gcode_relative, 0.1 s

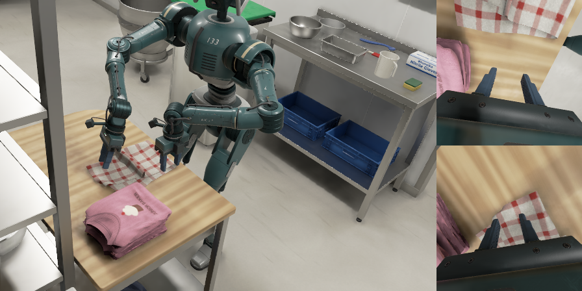R 578 49 873, 32 2 -95, -31 -94 -12, 39. L 436 238 924, -1 0 -100, -100 0 1, 50. Base. Camera 1255 1126 1892, -62 -52 -58, -71 69 14

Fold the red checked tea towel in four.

T1 G91 G1 X7.6 Y7.2 Z-6.8 A-1.5 B-1.5 C3.4 S39.0
T2 G91 G1 X-0.7 Y3.3 Z-0.8
